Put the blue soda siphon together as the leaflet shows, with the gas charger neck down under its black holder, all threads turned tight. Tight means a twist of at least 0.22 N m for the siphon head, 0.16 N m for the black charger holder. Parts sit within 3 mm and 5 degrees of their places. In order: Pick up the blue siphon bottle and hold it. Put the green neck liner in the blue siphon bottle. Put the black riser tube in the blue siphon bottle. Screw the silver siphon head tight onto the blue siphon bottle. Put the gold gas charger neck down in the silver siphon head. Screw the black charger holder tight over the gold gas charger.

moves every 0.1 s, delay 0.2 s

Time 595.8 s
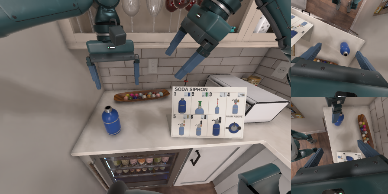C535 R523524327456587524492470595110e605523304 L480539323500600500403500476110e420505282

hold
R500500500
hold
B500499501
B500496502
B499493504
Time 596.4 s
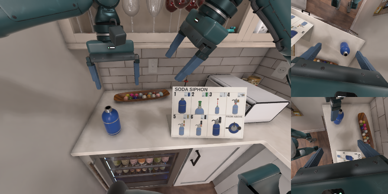C535 R523525327458587524492469595110e605523304 L480539323500600500403500476110e420505282

B498490507
B498486509
B498483511
B498480512
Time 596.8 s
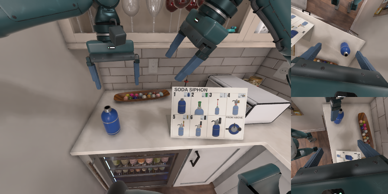C535 R523525327458587524492470595110e605523303 L480539323500600500403500476110e420505282

B497477514
B497474516
B497472518
B497470520
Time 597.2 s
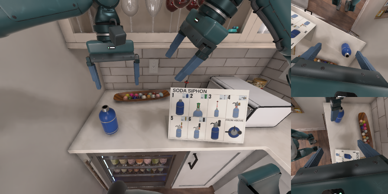C535 R523525327458587524492470595110e604523303 L480539323500600500403500476110e419505282

B496467521
B496465522
B496464523
B496462524
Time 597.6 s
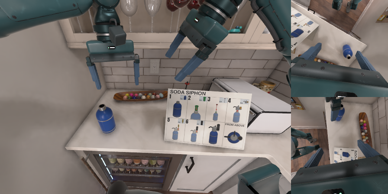C535 R523525327458587524492470595110e604523303 L480539323500600500403500476110e419505282

B496461524
B496460525
B496460526
B496459526
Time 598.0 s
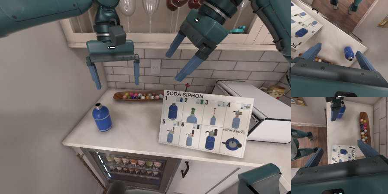C535 R523525327458587524492470595110e604523303 L480539323500600500403500476110e419505282

B495459526
B495459525
B496461525
B496461525
